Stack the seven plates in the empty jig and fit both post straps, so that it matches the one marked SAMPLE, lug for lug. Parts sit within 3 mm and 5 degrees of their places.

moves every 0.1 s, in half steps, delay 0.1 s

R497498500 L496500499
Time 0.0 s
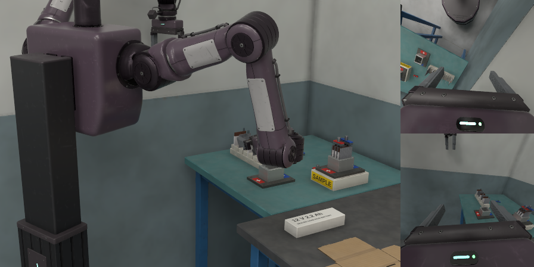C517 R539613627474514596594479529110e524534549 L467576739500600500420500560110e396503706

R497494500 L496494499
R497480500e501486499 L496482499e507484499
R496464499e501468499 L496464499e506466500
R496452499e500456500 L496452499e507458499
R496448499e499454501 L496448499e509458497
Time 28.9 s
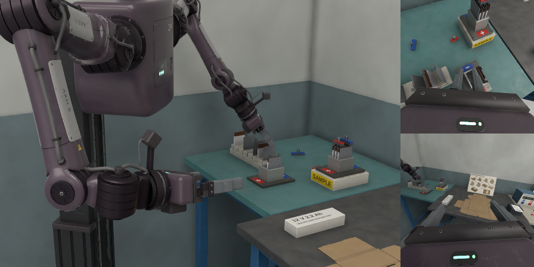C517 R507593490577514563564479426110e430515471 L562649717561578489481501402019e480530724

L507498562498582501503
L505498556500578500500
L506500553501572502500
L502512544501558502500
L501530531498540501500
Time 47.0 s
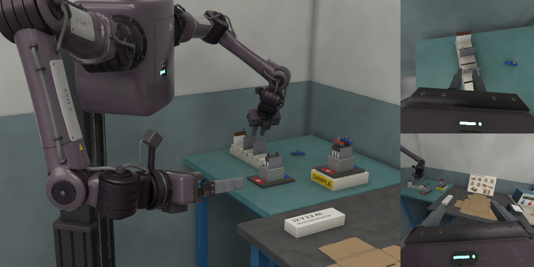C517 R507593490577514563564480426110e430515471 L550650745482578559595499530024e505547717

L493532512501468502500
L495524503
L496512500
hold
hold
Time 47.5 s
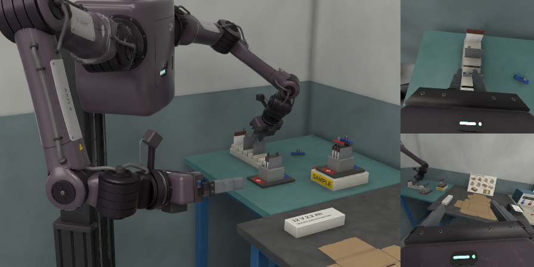C517 R507593490577514563564479426110e430514471 L549657747470578555588500548024e514554710

hold
hold
hold
L500498500500500500476
hold
L497500499
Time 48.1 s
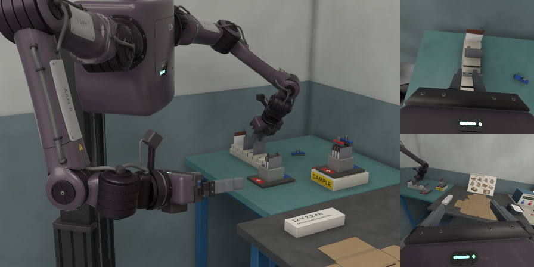C517 R507593490577514563564479426110e430515471 L549656748470578555588500548024e514554710

hold
hold
hold
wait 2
L497496499
L497488499
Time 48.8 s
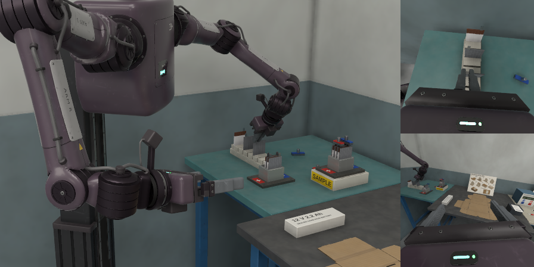C517 R507593490577514563564479426110e430515471 L549657747470578555588500548007e514554710

L498474501
L499454498500502500500
L498440497500508500500
L501442487500536500500
L505452475500566500500
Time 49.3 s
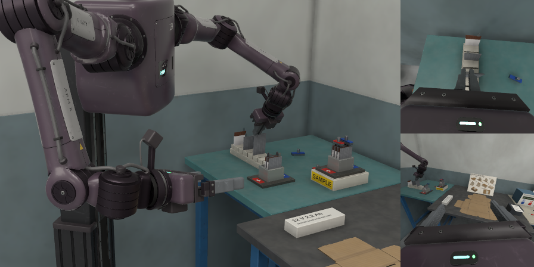C517 R507593490577514563564479426110e430515471 L549646747474578557591500542007e507548716

L507470470500580500500
L507486470500584500500
L508496469499584498500e397470528
L508500469497582499500e393468519
L509500470497582499500e398466511
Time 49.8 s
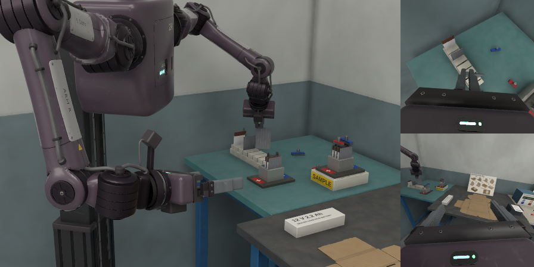C517 R507593490577514563564479426110e430515471 L552641739519578559595500468007e480539724

L511498469499582498500
L508498469499584498500
L509496470499586498500
L511496469501586497500
L511498469501586497500e488480496
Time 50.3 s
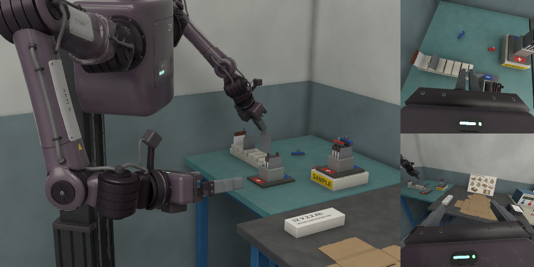C517 R507593490577514563564479426110e430515471 L554640731552579533552500415007e466530724

L509500470499588498500e499490498
L509500473497588499500e514494500
L508500471498586501500e525506503
L509500470500586500500
L510500467500586500500
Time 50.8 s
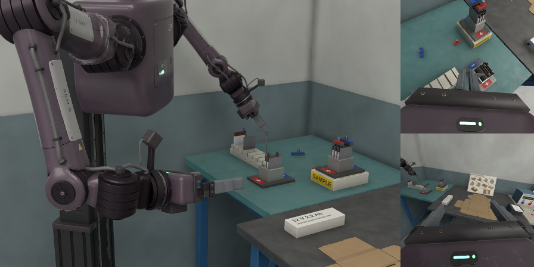C517 R507593490577514563564479426110e430515471 L558640721559578479466500406007e470528724

L507500467500584500500
L511502465497574499500
L516510461498562501500
L515514464500540500500
L510512472
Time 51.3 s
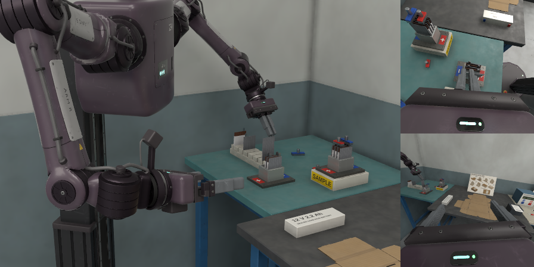C517 R507593490577514563564479426110e430515471 L562642712532578446414500449007e485535723

L504506483
hold
L497498499
hold
hold
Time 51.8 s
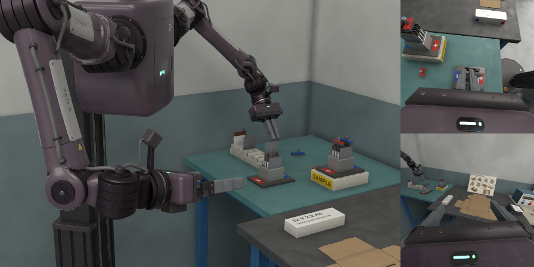C517 R507593490577514563564479426110e430515471 L562643709530578445413500451007e486536723

L500500500500502500500
hold
L497498499500500500500
hold
L496498498
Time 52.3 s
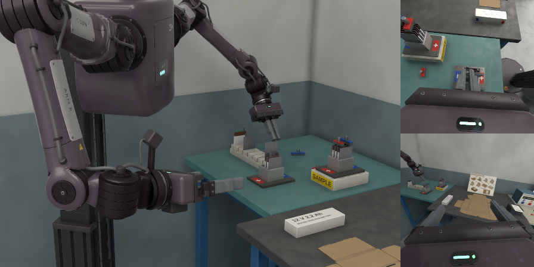C517 R507593490577514563564479426110e430515471 L563644709530578445412500452007e486536723

L496502498
L497506499
L498508501500502500500
L497508499
L497508499
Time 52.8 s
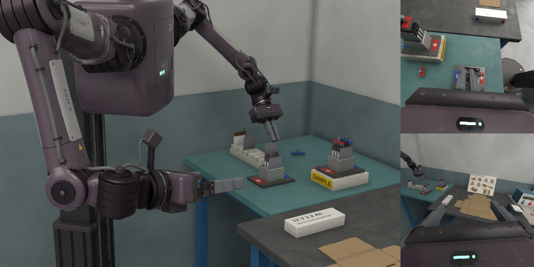C517 R507593490577514563564479426110e430515471 L563645709530578445412500452007e487537723

L497506499
hold
hold
L497510499
L497522499
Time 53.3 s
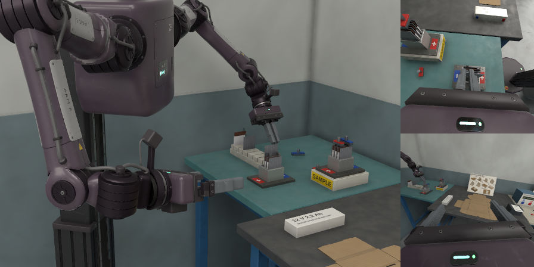C517 R507593490577514563564479426110e430515471 L563647709530578445412500453007e488538723

L497534499
L500536500
L499530498
L497518499500500500514
L497506499
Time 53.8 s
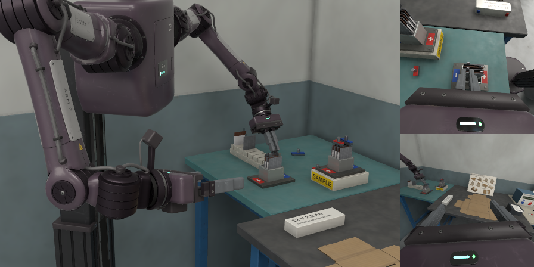C517 R507593490577514563564479426110e430515471 L563655709529578445412500453007e491543722

L497500499
hold
hold
hold
hold
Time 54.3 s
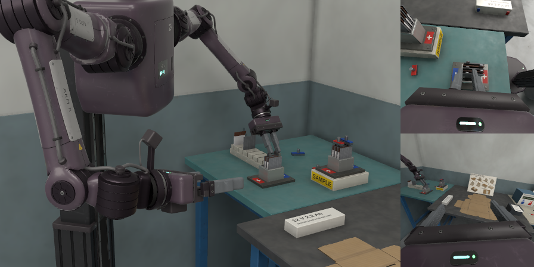C517 R507593490577514563564479426110e430515471 L563656709529578445412499453021e492544722

hold
L498486501
L498472504500494500500
L492466522500472500500
L484468541500448500500
L476478558500428500500e448456507
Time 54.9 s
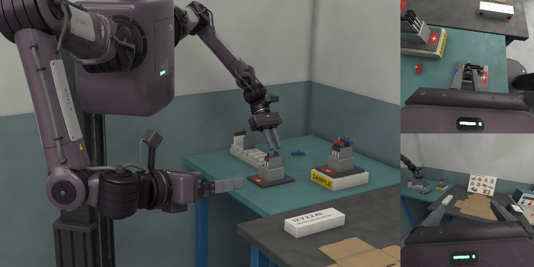C517 R507593490577514563564479426110e430515471 L562651712537578450420499440021e485536723

L474492567499416498500
L476498570501410497500
L477500572501410497500
L477500572501410497500
L474500571500410500500
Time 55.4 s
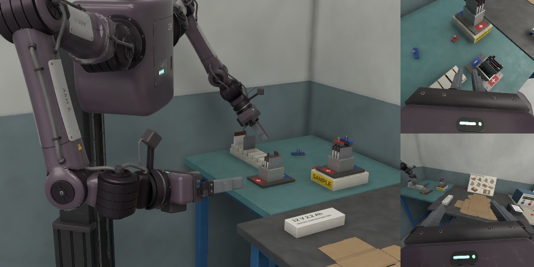C517 R507593490577514563564479426110e430515471 L556649731563578492488500401021e475529724

L474498571500410500500e481500500
L475498573502410499500e487510501
L475498573502410499500
L474500571503410501500
L475500573503410501500
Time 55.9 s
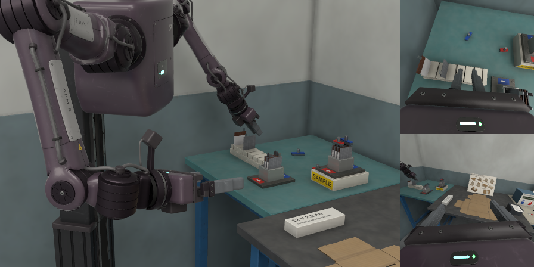C517 R507593490577514563564479426110e430515471 L550649749551577538560499420021e473531724

L477500572501410502500
L477500572501410502500
L477498572501410502503
L477496567501416502500
L478496559501422502500
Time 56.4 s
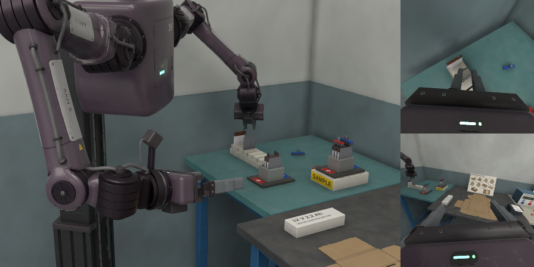C517 R507593490577514563564479426110e430515471 L544649770501577564600499500021e492543722

L481506548501432502500
L482522535499448503503
L487532525499462503500
L492530510501480502500
L496520498500494500500
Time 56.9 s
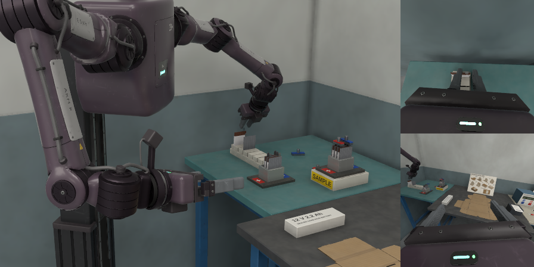C517 R507593490577514563564479426110e430515471 L540654782469576557588500548024e512558711

L496508498
hold
hold
hold
hold
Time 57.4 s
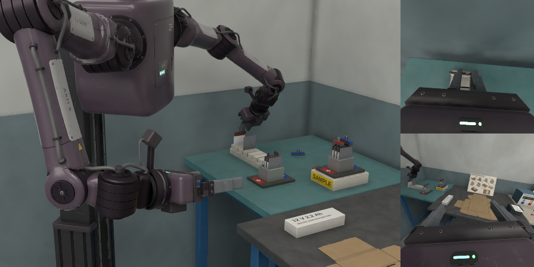C517 R507593490577514563564479426110e430515471 L540656781468576557587500549024e512559710

hold
L497498499500500500476
hold
hold
hold
hold
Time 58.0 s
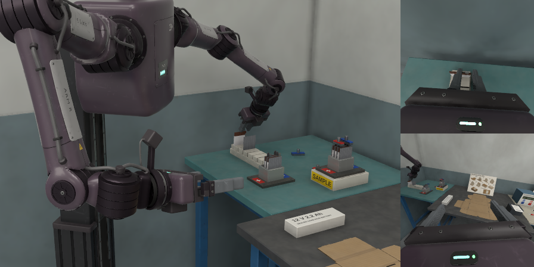C517 R507593490577514563564479426110e430515471 L540656781468576557587500549012e513559710

hold
hold
L497490499
L497476499
L497456499
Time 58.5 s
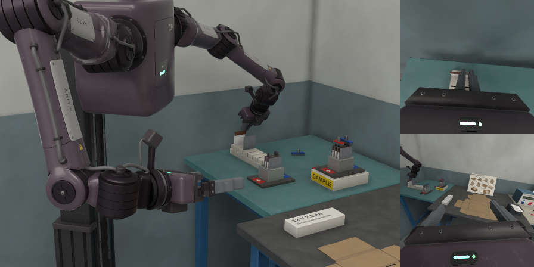C517 R507593490577514563564479426110e430515471 L540655781468576557587500549007e512558710

L497434499
L496416498
L496402498
L499416487500516500500
L502442470500540500500
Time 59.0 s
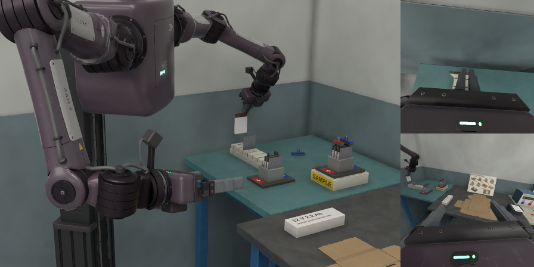C517 R507593490577514563564479426110e430515471 L540633780471576558590500544007e499544720

L504460457500554500500
L504478447500568500500e388472522
L508494438500580500500e381476515
L511502431500586500500
L511506429499588498500
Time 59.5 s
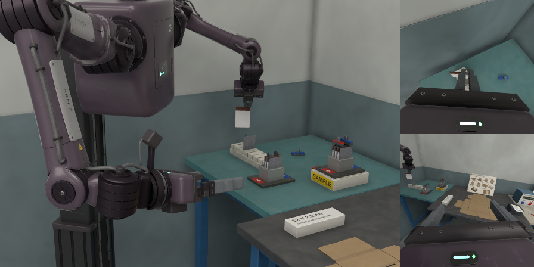C517 R507593490577514563564479426110e430515471 L543628766513576564598501480007e469535724

L511510429497588499500e414450484
L512510430497590499500e434456483
L512512430499590498500e456458483
L511514431501590497500e478468488
L512516433500590500500e494480494
